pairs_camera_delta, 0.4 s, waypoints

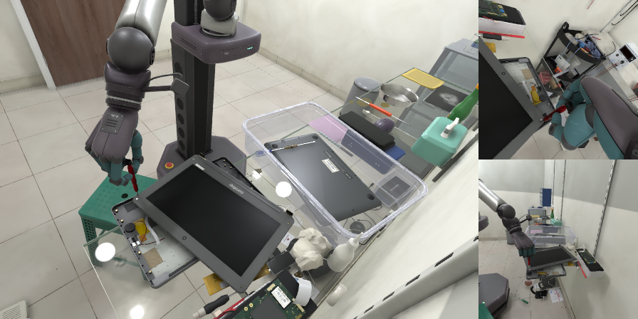R -217 35 519, -5 73 68, -25 65 -72, 0, tips 18 35 107, 19 55 108, 7 45 63, -11 44 56, -22 42 51. Camera 503, 12 -71 -70

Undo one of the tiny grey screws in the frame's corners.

position x=-2 y=-3 z=-3 rotation rx=-5.8 ry=+30.4 rz=+30.9 grip=-1 thumb thumb_x=+1 thumb_y=+5 thumb_z=-2 index index_x=+0 index_y=-5 index_z=-3 middle middle_x=+0 middle_y=+0 middle_z=+0 ring ring_x=+0 ring_y=+0 ring_z=+0 little little_x=+0 little_y=+0 little_z=+0
